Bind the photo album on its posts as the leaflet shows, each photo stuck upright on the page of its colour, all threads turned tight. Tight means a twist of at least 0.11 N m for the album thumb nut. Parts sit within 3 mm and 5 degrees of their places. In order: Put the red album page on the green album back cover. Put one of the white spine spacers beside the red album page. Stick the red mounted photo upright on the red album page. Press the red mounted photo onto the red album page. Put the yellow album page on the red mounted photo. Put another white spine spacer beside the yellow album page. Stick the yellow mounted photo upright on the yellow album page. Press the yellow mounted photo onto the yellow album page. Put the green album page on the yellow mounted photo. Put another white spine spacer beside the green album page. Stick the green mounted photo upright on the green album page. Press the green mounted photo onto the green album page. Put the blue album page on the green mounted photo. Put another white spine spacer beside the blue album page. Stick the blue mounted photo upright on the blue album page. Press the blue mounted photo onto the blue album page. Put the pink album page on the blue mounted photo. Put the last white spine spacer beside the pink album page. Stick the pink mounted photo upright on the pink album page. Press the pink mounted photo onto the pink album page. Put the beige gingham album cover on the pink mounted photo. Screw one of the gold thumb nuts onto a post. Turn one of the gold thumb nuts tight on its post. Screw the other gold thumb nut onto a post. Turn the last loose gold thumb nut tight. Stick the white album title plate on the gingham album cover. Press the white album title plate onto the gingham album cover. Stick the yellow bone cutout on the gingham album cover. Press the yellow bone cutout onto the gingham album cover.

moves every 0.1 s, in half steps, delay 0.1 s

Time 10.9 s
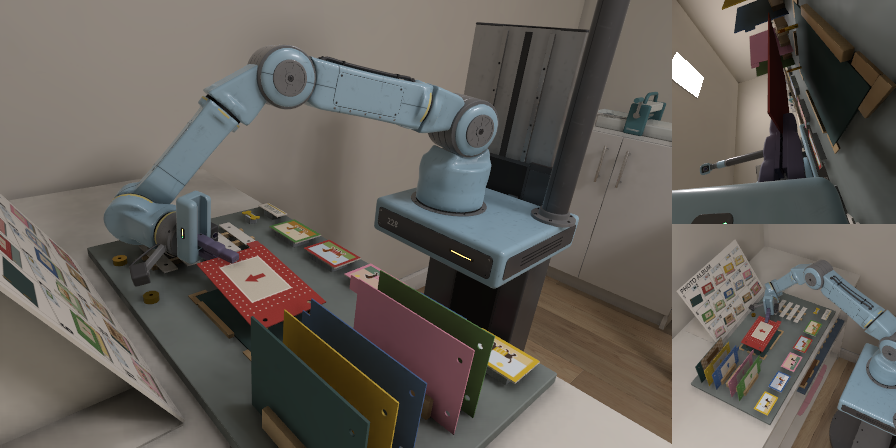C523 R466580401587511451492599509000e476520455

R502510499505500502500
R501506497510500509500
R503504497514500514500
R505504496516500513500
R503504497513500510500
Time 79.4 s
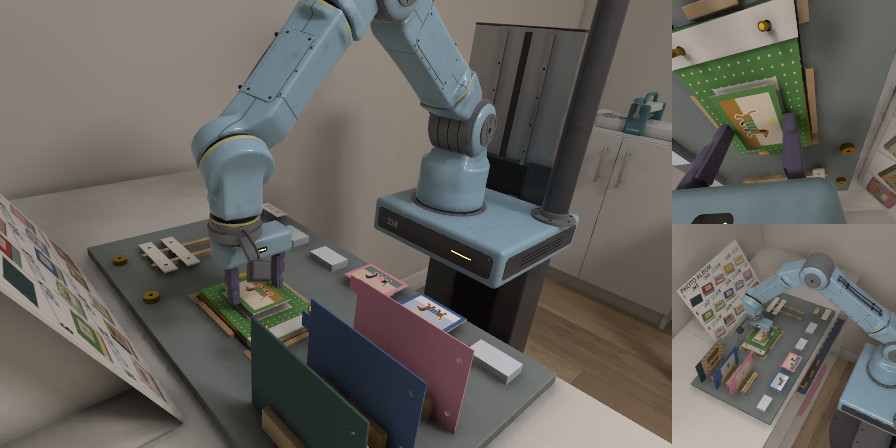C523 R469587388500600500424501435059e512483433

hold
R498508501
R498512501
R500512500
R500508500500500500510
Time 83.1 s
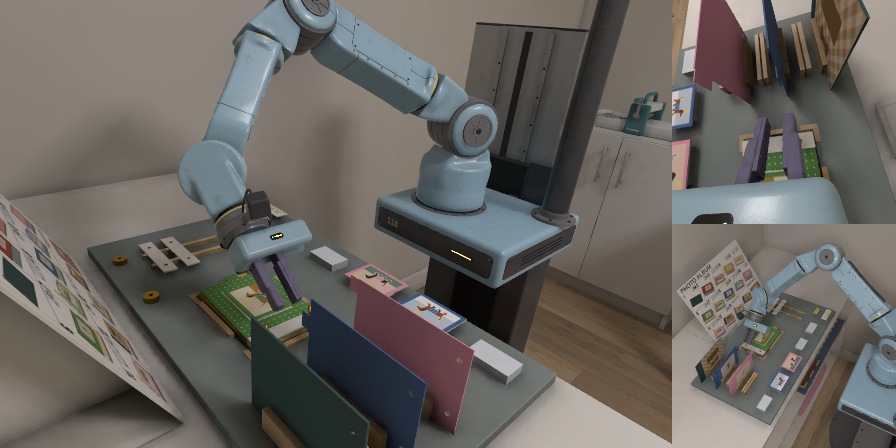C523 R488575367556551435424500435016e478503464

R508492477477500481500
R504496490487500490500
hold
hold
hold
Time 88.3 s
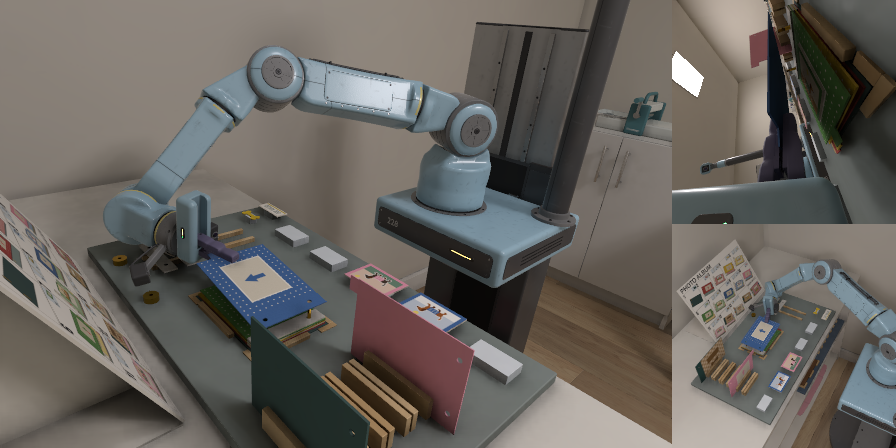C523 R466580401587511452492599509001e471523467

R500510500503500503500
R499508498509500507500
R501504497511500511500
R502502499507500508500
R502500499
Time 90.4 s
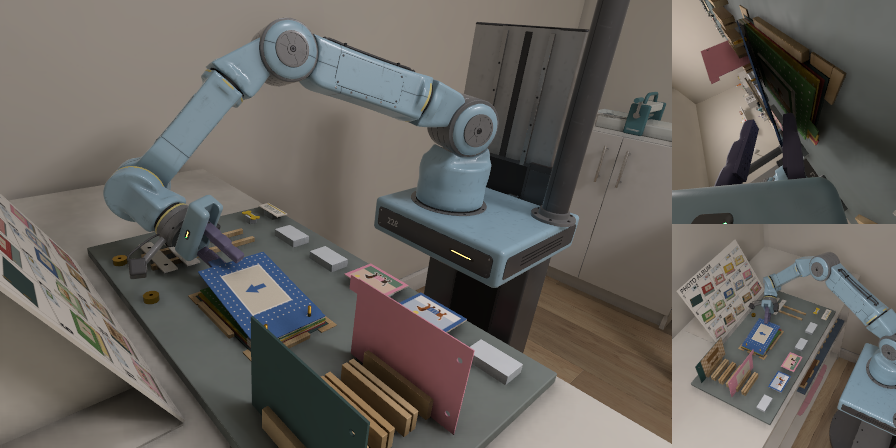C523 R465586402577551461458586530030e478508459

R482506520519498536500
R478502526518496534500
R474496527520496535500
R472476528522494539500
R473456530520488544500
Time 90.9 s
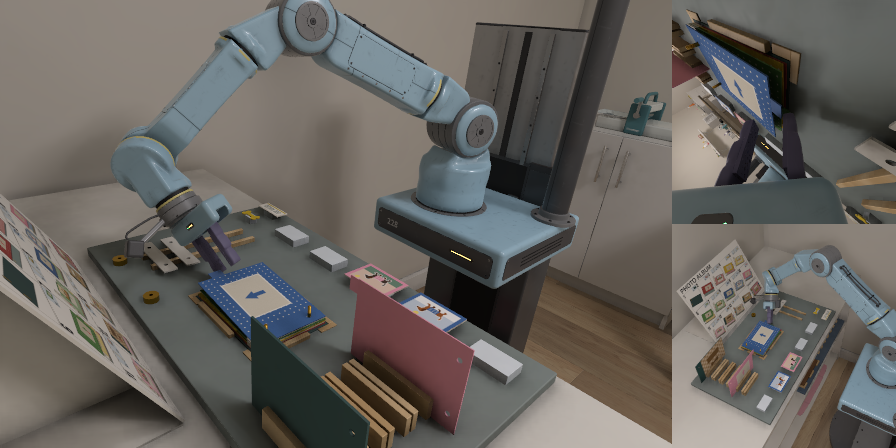C523 R459587409555579475433560542030e487494455

R469462530511470539500
R464482527503452533500
R460498524498442529500
R467500524496440523500
R464504523494440522500
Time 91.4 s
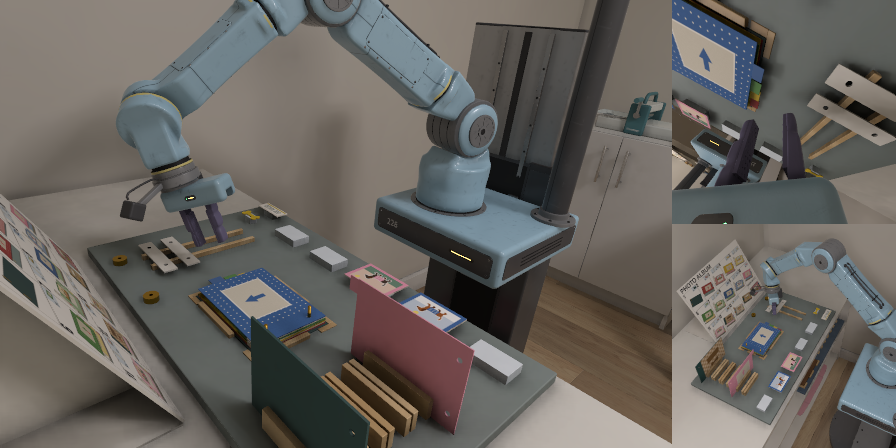C523 R450580416531595495406531513030e492487455

R462504524494440524500e494494517
R463502521494440524500
R463502521494440522500
R465504520496440521500
R467504520496448521500
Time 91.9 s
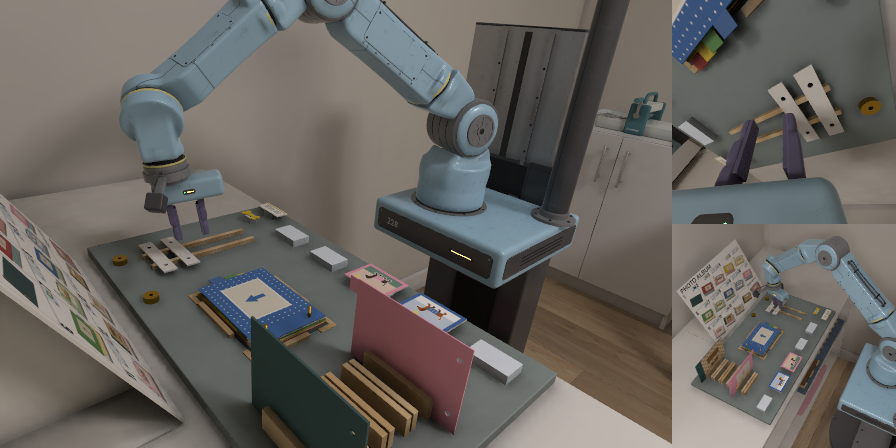C523 R439581422511599501411510456030e491485460

R477512511496462517500
R486520508497478510500
R493516503500490504500
hold
hold
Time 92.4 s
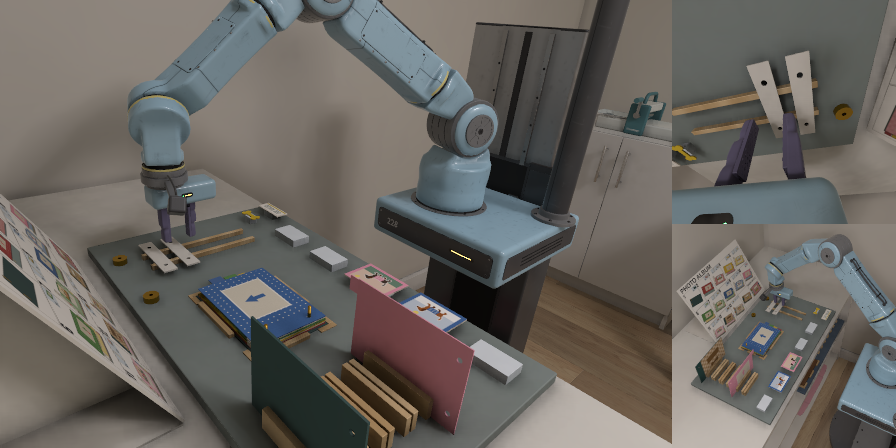C523 R434585425500600500425500434030e490485461

R502516499
R503532501
R501532502
R501522504
hold
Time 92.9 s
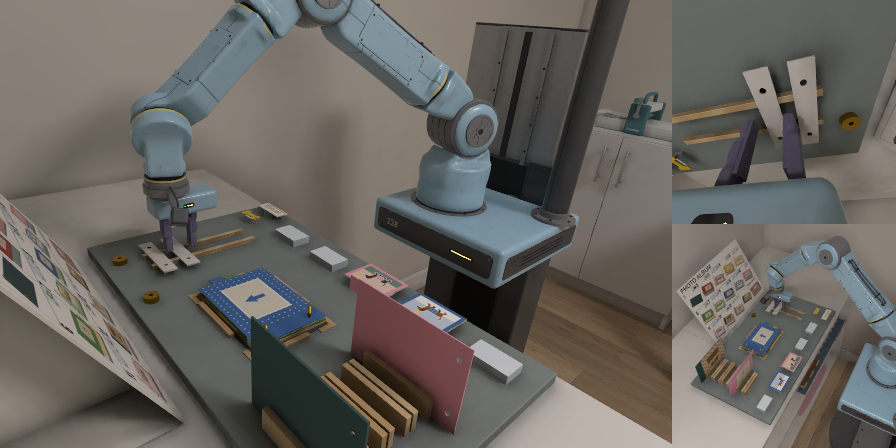C523 R435590425500600500424500435030e488488461

R500502500
hold
R500500500500500500485
hold
hold
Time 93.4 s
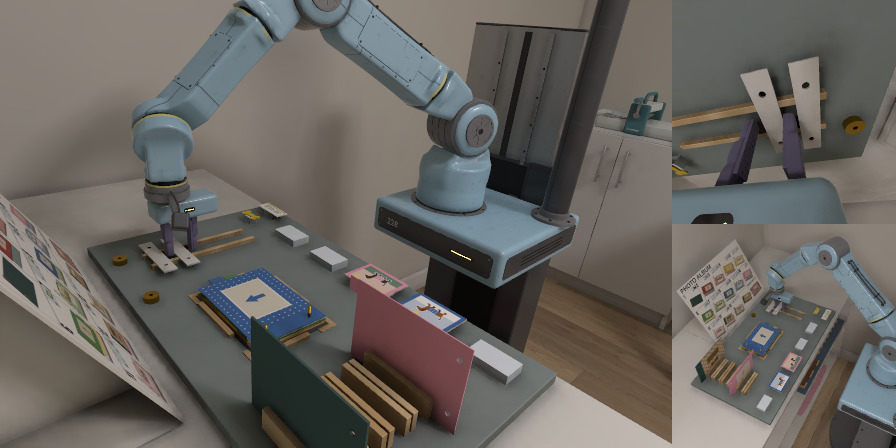C523 R435591425500600500424500435022e488488460

hold
hold
hold
R500500500500500500490
hold
hold
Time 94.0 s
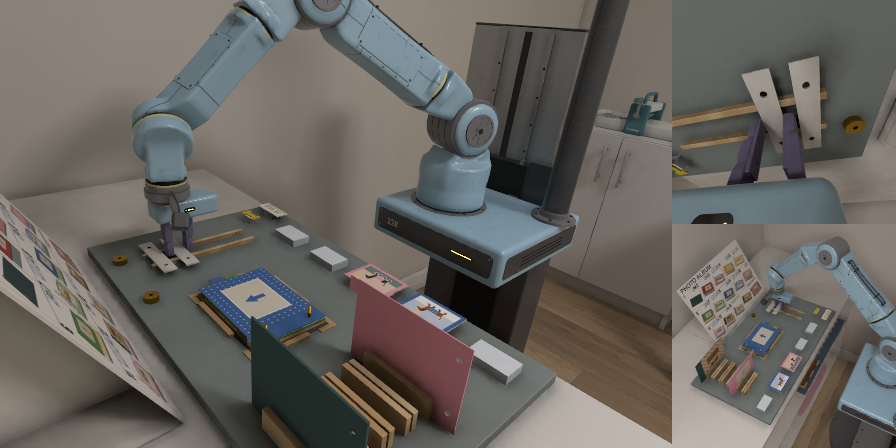C523 R435591425500600500424500435021e488488460

hold
hold
R500482500
R503462497500498500500
R519452482500484500500
R538456466502468499500
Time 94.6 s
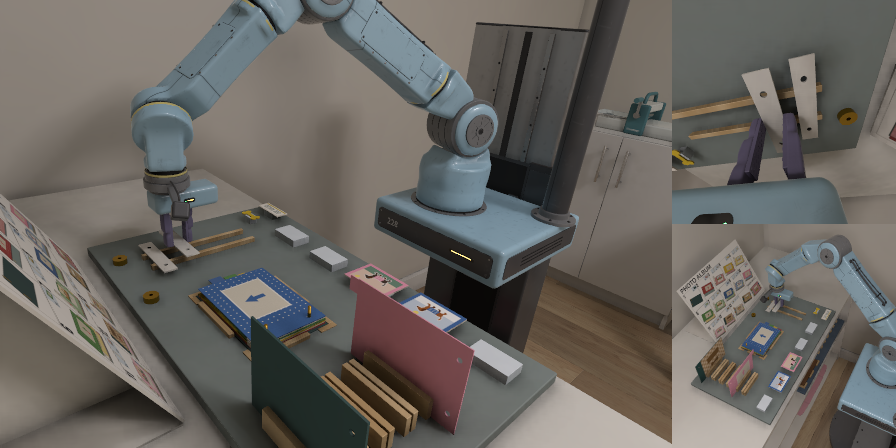C523 R437584424500600500428500431021e491484461

R555470450502456499500e525474492
R566486439499448498500
R569496436499442498500
R568496434500442500500
R570494433500442500500
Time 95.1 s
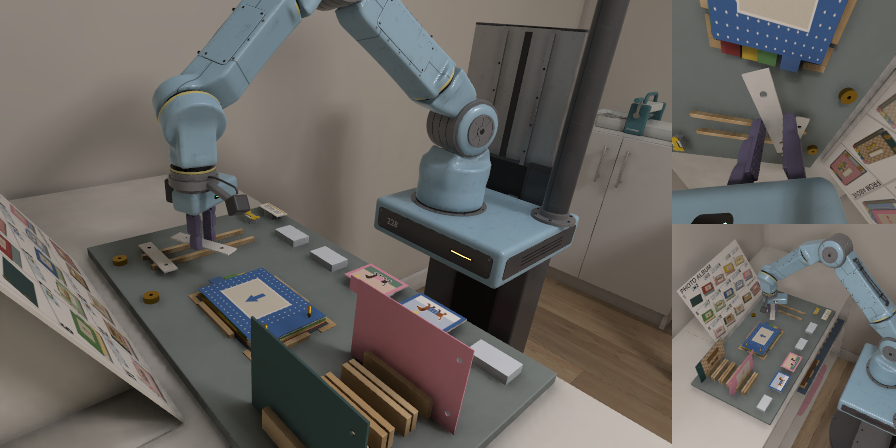C523 R454579407500600500470500405021e498479456

R569494436500442500500
R571496435498442501500
R571496435498442501500
R571496435500442500500e514504475
R569496436500442500500
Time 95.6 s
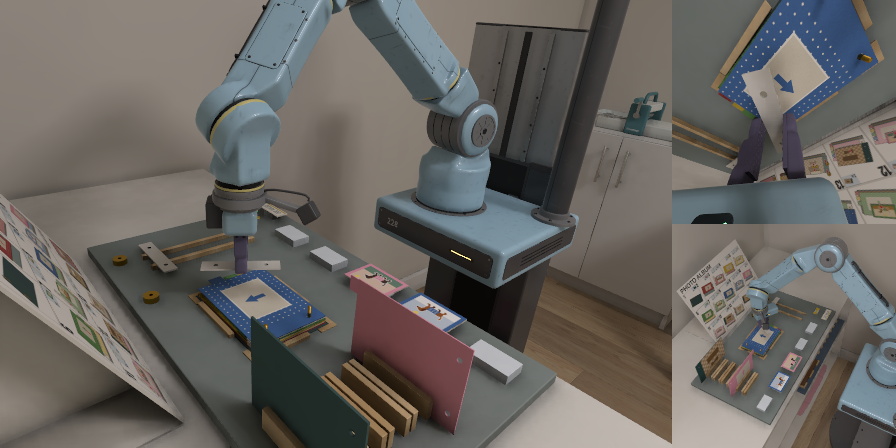C523 R474578390500600500525500403021e503478449

R567496437499444498500
R566496439499446498500
R551506454500458500500
R533516470500472500500
R517526484500486500500
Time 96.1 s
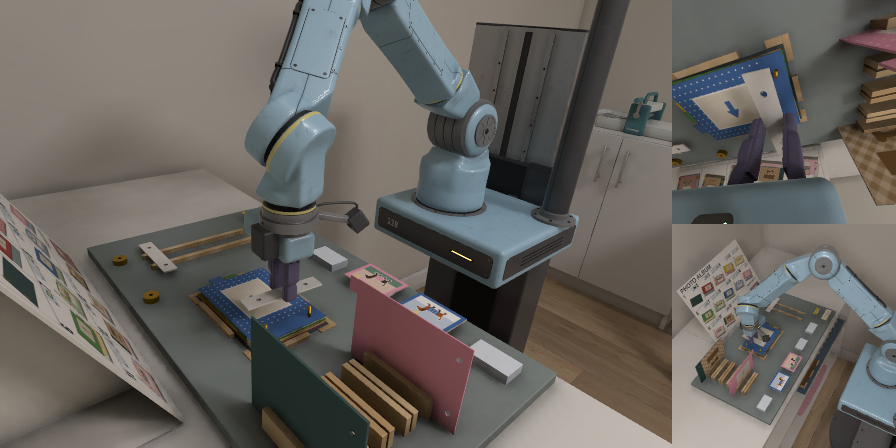C523 R489579376501600500564499423021e506481441

R507528495
R500518500
hold
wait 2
R500502500
R500506500
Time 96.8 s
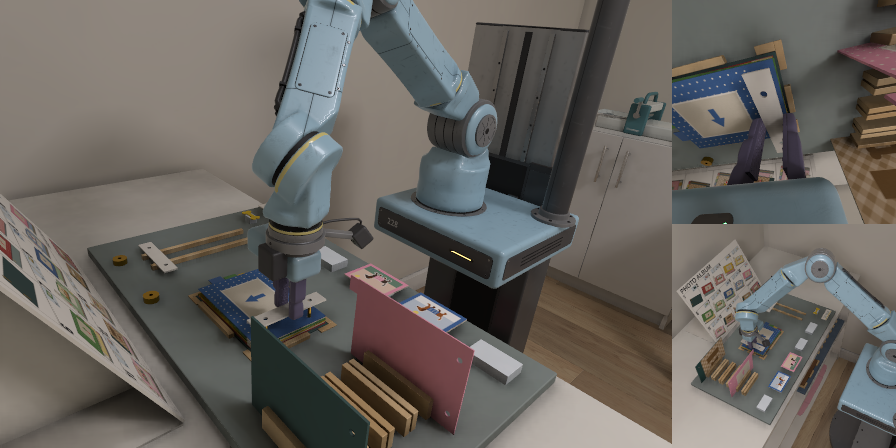C523 R490583375500600500565500424021e506483439

R500510500
R500512500
R500512500
R500510500
R500510500
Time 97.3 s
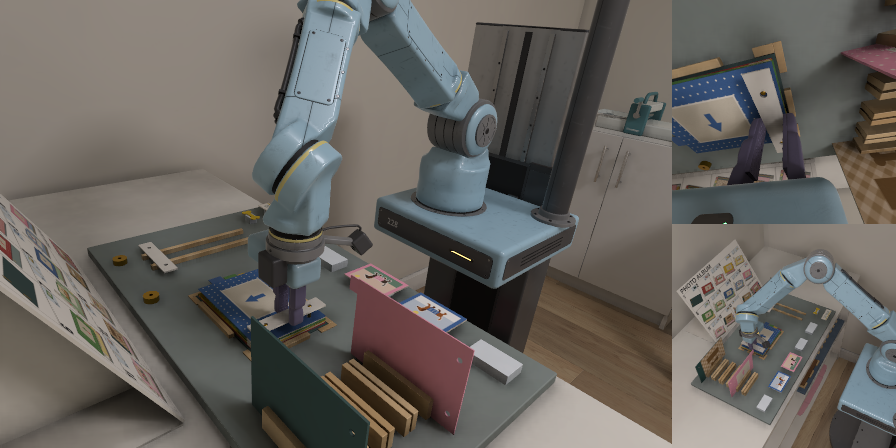C523 R490586375500600500565500424021e505485438

R500510500
R500510500
R500510500
R500500500
hold
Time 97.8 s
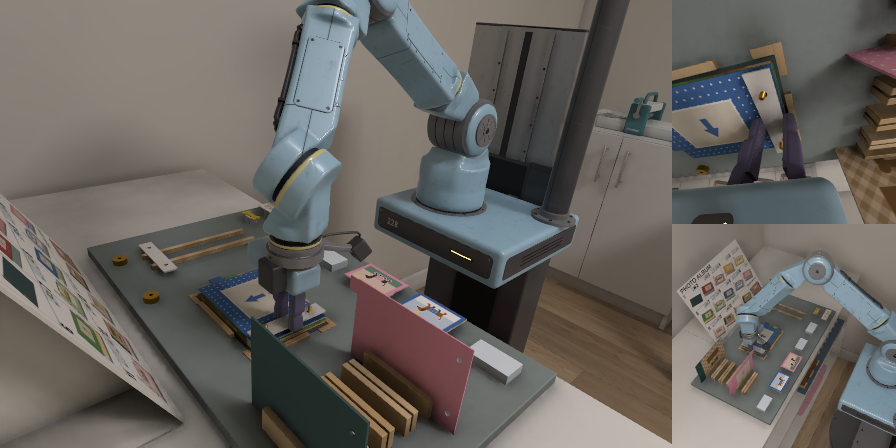C523 R490588375500600500565500424021e505485438

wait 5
R500502500
R500506500
R501508502
R500500500
hold
hold
hold
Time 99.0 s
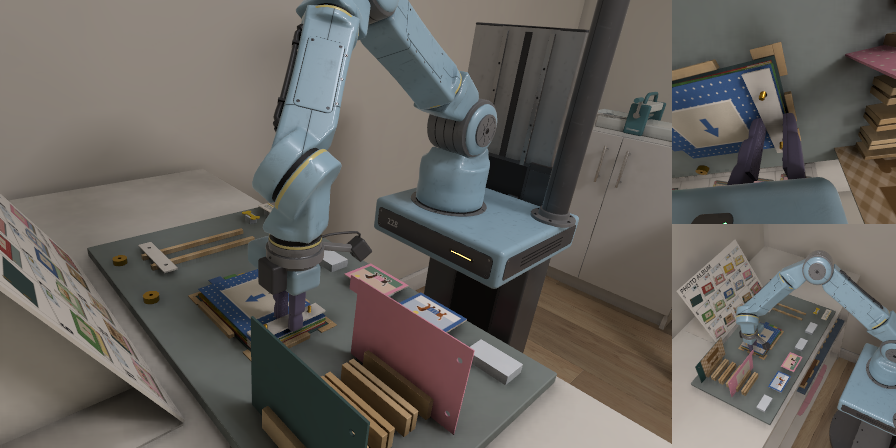C523 R490588375500600500565500424021e505486438

hold
hold
R501502502
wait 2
R498500501
R497500499
hold
R501500497
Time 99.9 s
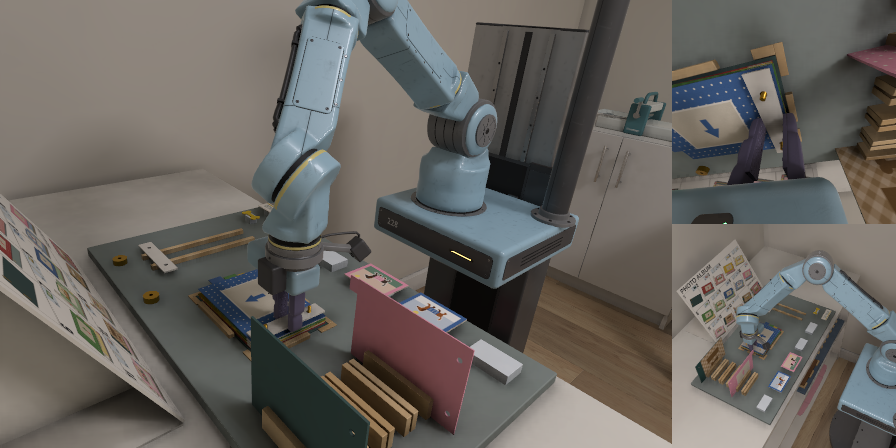C523 R489588375500600500565500424021e505486438

hold
R504502499
hold
R503500501
R503500503
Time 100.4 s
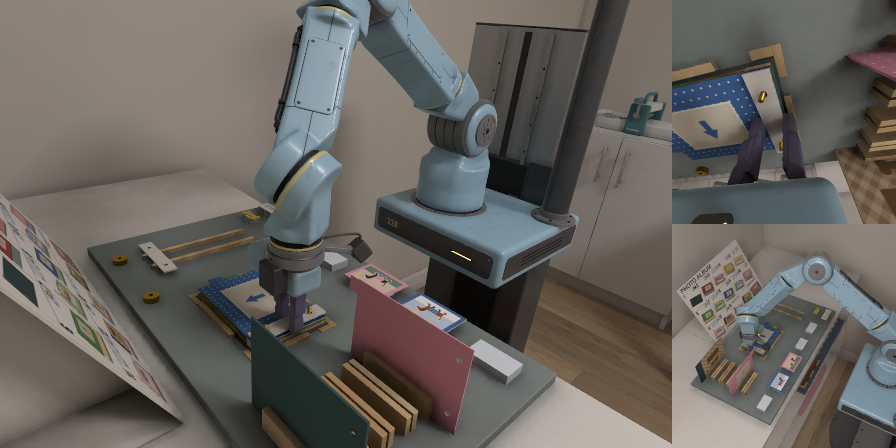C523 R490588375500600500565500424021e505486437

R501500502
R497500503
R496500501
R497500499
hold
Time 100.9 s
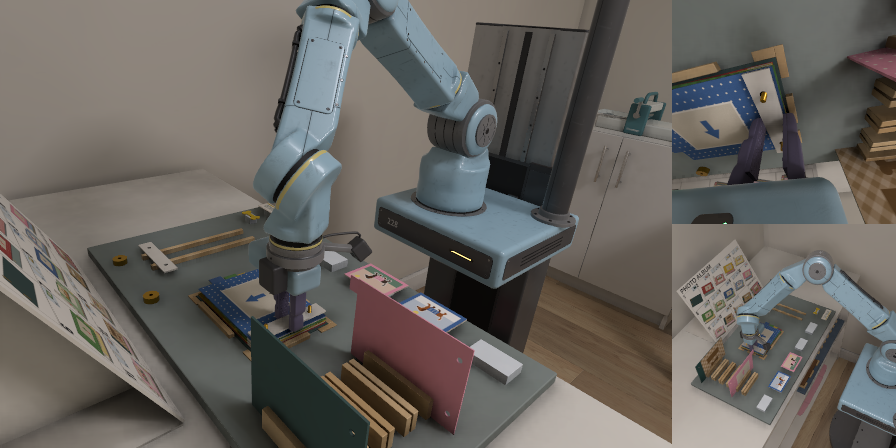C523 R490588375500600500565500424021e505486438

hold
R502500499
hold
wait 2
R500502500
R500506500
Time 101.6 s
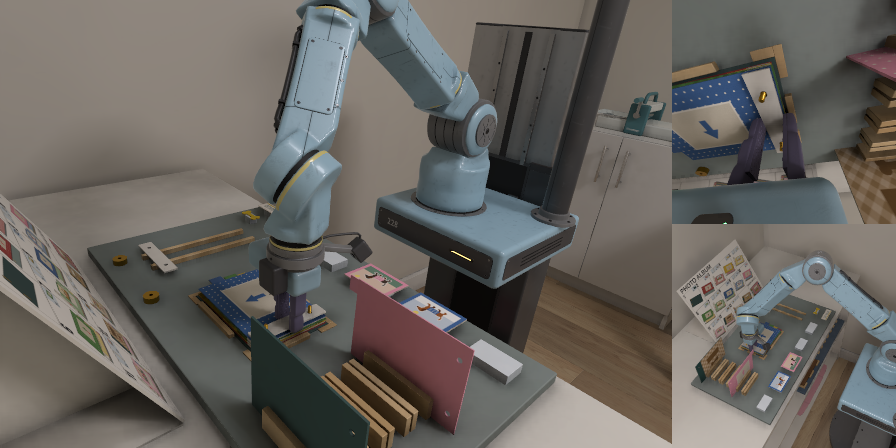C523 R490588375500600500565500424021e505486437

hold
hold
R500500500
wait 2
R500500500500500500510
R500500500500500500507
